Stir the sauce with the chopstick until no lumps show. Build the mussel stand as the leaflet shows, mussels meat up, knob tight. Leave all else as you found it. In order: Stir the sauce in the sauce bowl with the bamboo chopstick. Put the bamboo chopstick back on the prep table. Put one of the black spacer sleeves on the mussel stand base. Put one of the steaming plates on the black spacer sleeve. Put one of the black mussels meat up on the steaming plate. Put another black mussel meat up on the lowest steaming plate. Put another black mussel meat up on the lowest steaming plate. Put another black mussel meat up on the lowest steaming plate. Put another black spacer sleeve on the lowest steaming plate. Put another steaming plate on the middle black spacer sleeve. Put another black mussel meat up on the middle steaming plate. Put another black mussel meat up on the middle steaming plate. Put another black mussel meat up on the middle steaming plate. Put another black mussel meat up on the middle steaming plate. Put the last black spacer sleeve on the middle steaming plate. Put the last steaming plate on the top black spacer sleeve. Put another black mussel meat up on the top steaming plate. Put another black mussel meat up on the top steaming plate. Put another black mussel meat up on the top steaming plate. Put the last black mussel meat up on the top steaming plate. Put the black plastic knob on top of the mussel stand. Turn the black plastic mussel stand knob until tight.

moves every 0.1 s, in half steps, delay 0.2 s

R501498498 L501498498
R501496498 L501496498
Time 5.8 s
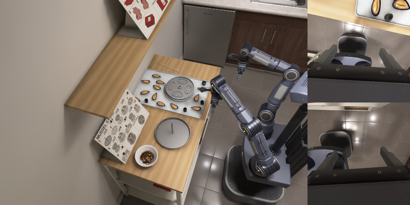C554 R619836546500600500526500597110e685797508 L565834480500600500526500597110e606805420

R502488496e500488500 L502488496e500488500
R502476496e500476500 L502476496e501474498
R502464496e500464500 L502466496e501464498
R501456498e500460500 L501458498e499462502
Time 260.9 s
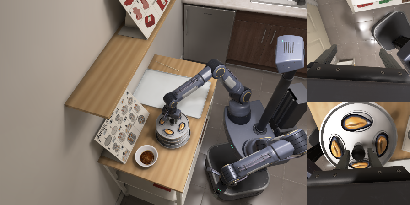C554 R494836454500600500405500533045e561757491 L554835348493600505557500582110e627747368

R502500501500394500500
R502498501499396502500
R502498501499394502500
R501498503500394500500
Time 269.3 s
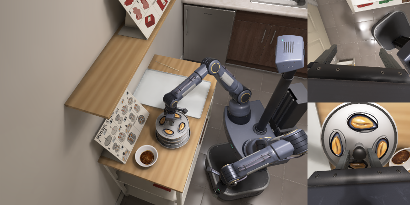C554 R494836454500600500484500401045e556761500 L554835348493600505557500582110e627747368

hold
R501498503500500500460
R501500503500500500460
R502500501500500500460
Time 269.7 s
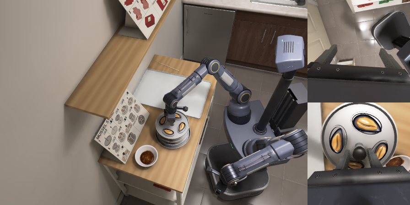C554 R494836454500600500495500400045e555762501 L554835348493600505557500582110e627747368

hold
R502498501500502500462
hold
R502498505502524501500
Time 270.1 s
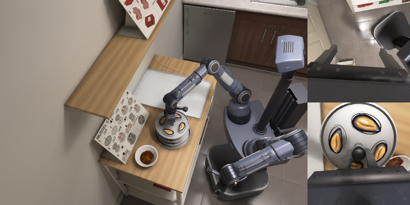C554 R494836453500600499494500400032e555762501 L554835348493600505557500582110e627747368

R502498505500568500500
R502498505500600500500
R502498505500610500500
R502498505500610500500
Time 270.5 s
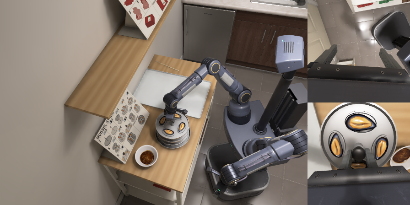C554 R494836454500600500453500412032e556760499 L554835348493600505557500582110e627747368

R502498505500612500500
R502498505500612500500
R502498505501612498500
R502498505501612498500e512492472
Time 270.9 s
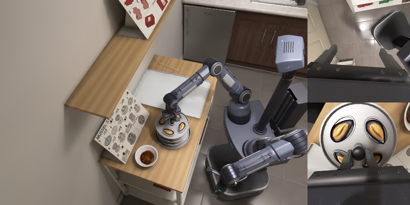C554 R494836454500600500406500465032e558759496 L554835348493600505557500582110e627747368

R502498505500612500500
R502498505498612499500
R502498505498610499500
R502498505499612497500
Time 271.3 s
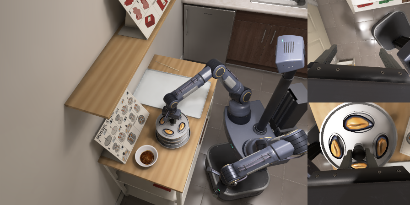C554 R494836454500600500411500545032e561757491 L554835348493600505557500582110e627746368

R502498505499612497500
R502498505498612499500
R502498505498610499500
R502498505498612499500
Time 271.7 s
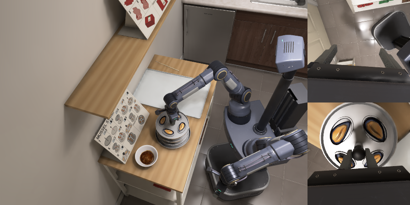C554 R494836454500600500472500596032e563756486 L554835348493600505557500582110e627746368

R502498505498612499500
R502498505500614500500e511502465
R502498505500614500500
R502498505500612500500
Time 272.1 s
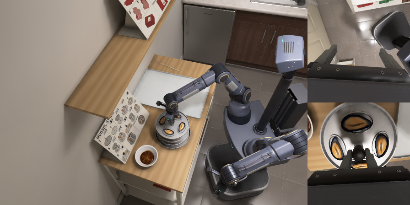C554 R494836453500600500560500580032e566756479 L554835348493600505557500582110e627747368

R502498505500610500500
R502498505500610500500
R502498505500610500500
R502498505500612500500
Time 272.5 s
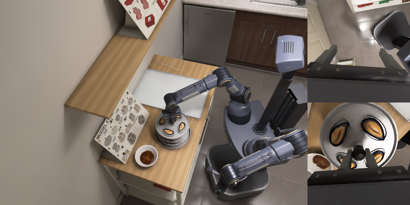C554 R494836453500600500598500520032e567756474 L554835348493600505557500582110e627747368

R502498505500612500500
R504498506500612500500
R504498506500612500500
R504498506500590500500
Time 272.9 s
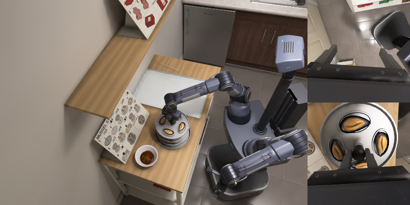C554 R494836453500600500575500434032e570758465 L554835348493600505557500582110e627747368

R504496506500544500500
hold
hold
R504496506500500500513
